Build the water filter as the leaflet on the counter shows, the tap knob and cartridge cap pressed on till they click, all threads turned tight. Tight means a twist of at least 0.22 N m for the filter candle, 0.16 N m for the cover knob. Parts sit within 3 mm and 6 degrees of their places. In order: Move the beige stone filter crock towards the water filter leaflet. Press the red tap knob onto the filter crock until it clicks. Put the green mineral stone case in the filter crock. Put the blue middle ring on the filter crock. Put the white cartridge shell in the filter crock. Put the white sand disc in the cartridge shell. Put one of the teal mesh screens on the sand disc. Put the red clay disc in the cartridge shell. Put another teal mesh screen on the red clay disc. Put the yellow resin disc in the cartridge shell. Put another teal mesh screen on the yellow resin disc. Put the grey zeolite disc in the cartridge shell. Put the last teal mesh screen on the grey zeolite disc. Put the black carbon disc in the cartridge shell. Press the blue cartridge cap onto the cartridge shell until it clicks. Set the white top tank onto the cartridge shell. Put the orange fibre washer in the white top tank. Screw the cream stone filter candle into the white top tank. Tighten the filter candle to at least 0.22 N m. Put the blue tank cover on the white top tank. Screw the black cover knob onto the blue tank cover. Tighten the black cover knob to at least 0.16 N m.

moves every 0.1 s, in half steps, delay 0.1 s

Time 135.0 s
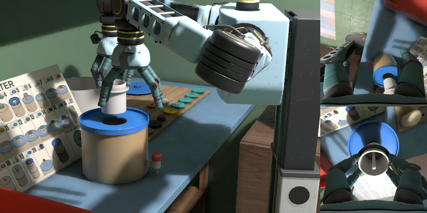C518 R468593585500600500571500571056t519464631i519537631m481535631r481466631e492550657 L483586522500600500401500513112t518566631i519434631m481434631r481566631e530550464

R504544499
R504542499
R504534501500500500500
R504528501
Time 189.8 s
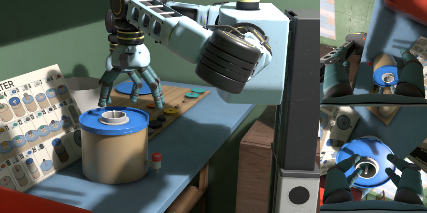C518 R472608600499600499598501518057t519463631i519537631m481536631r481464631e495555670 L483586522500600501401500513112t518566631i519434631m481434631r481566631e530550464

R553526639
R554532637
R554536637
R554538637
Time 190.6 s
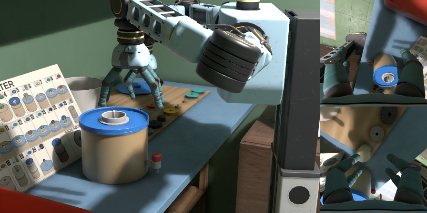C518 R488619643499600499598501518057t519463631i519537631m481536631r481464631e526560707 L483586522500600501401500513112t518566631i519434631m481434631r481566631e530550464

R552542634
R554542635
R552542634
R552542634
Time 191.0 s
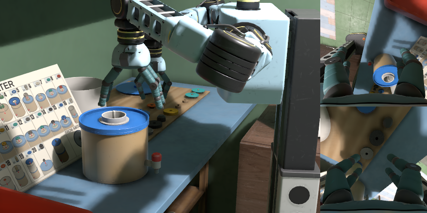C518 R495625665500600499598501518057t519463631i519537631m481536631r481464631e550562714 L483586522500600501401500513112t518566631i519434631m481434631r481566631e530550464

R553542633e623496490 Le500498500
R552542634e610498483
R553542633
R550540628
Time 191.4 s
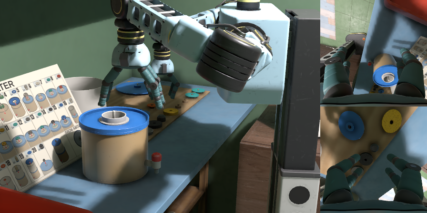C518 R503632686500600499598501518057t519463631i519537631m481536631r481464631e571561714 L483586522500600500401500513112t518566631i519434631m481434631r481566631e530549464

R547536619
R538528595
R528522570
R518512541
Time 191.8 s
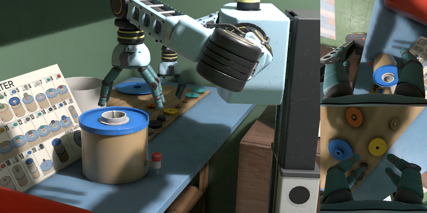C518 R510638704500600499598500518057t519463631i519537631m481536631r481464631e582560711 L483586522500600500401500513112t518566631i519434631m481434631r481566631e529549464

R509506523
R506502510
hold
hold
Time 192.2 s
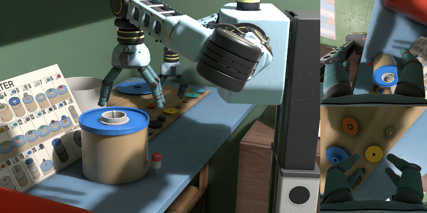C518 R511639708500600500598500518057t519463631i519537631m481536631r481464631e583559710 L483586522500600500401500513112t518566631i519434631m481434631r481566631e529549464

hold
hold
hold
R501498496
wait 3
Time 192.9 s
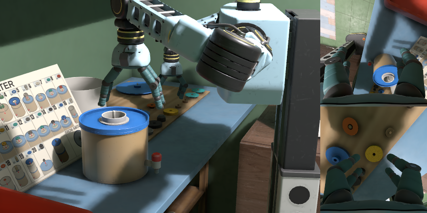C518 R511639708500600500598500518057t519463631i519537631m481536631r481464631e583559710 L483586522500600500401500513112t518566631i519434631m481434631r481566631e529549464

hold
R502520498
R504542499e489508506
R504564499
R504574499
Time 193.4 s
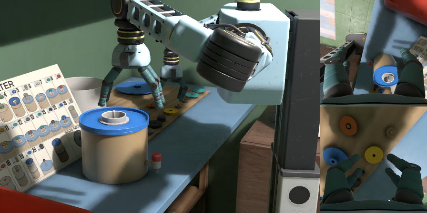C518 R511643708500600500598500518057t519463631i519537631m481536631r481464631e582559711 L483586522500600500401500513112t518566631i519434631m481434631r481566631e529549464

R504568501
R502552498
R502532498
hold
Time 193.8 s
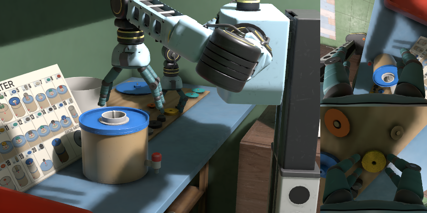C518 R511654708500600500598500518057t519463631i519537631m481536631r481464631e578561712 L483586522500600500401500513112t518566631i519434631m481434631r481566631e529550464

hold
Rt500505500i500495500m500495500r500505500
hold
hold
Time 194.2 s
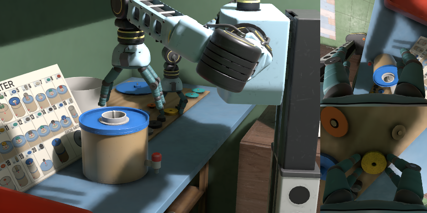C518 R511655708500600500598500518055t519465631i519536631m481535631r481465631e577561713 L483586522500600500401500513112t518566631i519434631m481434631r481566631e529550464

Rt500505500i500495500m500495500r500505500
Rt500505500i500495500m500495500r500505500
Ri500495500r500505500
Rt500499500i500495500m500499500r500505500
Ri500500499m500501500r500505500
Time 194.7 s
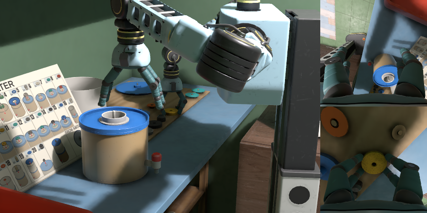C518 R511655708500600500598500518045t519471631i519532631m481530631r481470631e577561713 L483586522500600500401500513112t518566631i519434631m481434631r481566631e529550464

Ri500501500r500505500
Rt500502500i500497500m500497500r500502500
Rt500505500i500491499m500492499r500507499
Rt500509498i500486497m500486497r500512497
Rt500509498i500485497m500486497r500514497
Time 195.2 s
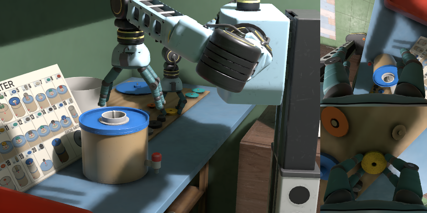C518 R511655708500600500598500518044t519471631i519531631m481529631r481472631e577561713 L483586522500600500401500513112t518566631i519434631m481434631r481566631e529550464

Ri500487497
hold
Rr500512497
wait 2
R501476496
R498452489
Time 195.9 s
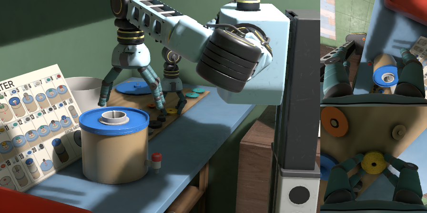C518 R511655708500600500598500518041t519472630i519529630m481528631r481474631e577561713 L483586522500600500401500513112t518566631i519434631m481434631r481566631e529550464

R487434458
R476430425
R464436396
R457442380
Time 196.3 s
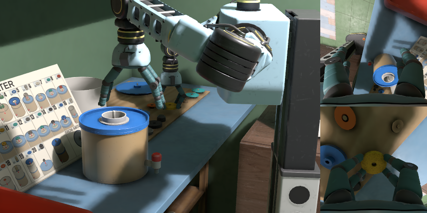C518 R510647703499600500598500518040t519472630i519528630m481528631r481475630e579560712 L484586522500600500401500513112t518566631i519434631m481434631r481566631e529550464

R454446373
R455448371i500491498r500509498
R457448372
R457448372
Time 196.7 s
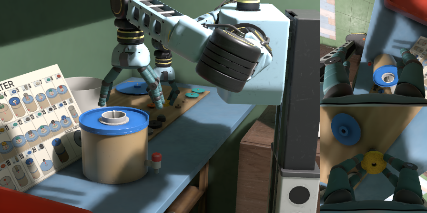C518 R502638684500600501598500518040t519472630i519527630m481528631r481476630e569561714 L483586522500600500401500513112t518566631i519434631m481434631r481566631e529550464

R457448372e375504499
R457446372e365496489
R457448372e360488477
R457448372
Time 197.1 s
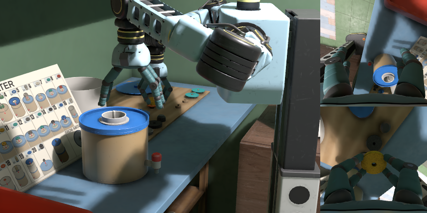C518 R495629663500600500598500518040t519472630i519528630m481528631r481475631e550563714 L483586522500600500401500513112t518566631i519434631m481434631r481566631e530549464

R457448372
R457446372
R457448372
R457448372i500488498r500512497
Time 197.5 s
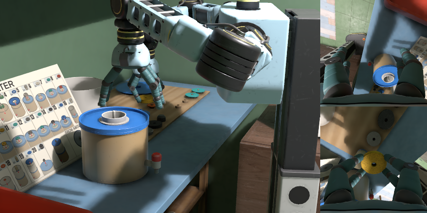C518 R488621642500600501598500518042t520472630i519529630m481527631r481474631e527560707 L483586522500600500401500513112t518566631i519434631m481434631r481566631e530549464

R455452369e386474403
R455454369
R455458369
R455460369
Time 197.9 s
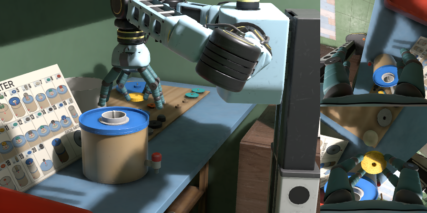C518 R480613622500600501598499518042t520472630i519529631m481527631r481474631e508557692 L483586522500600500401500513112t518566631i519434631m481434631r481566631e530549464

R456466367
R455470369
R459478380
R463482398
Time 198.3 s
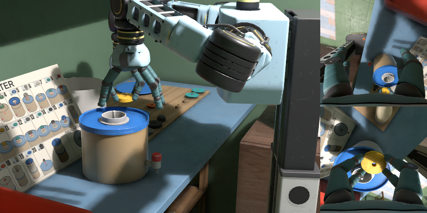C518 R473607600501600501598499518042t520472630i519529631m481527631r481474631e496554673 L483586522500600500401500513112t518566631i519434631m481434631r481566631e530549464

R473488426
R484492453
R491496475
hold
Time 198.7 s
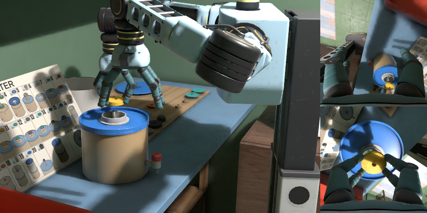C518 R468605586501600501598499518042t520472630i519529631m481527631r481474631e492553658 L483586522500600500401500513112t518566631i519434631m481434631r481566631e530549464

R498498498
R500498500
hold
hold
hold
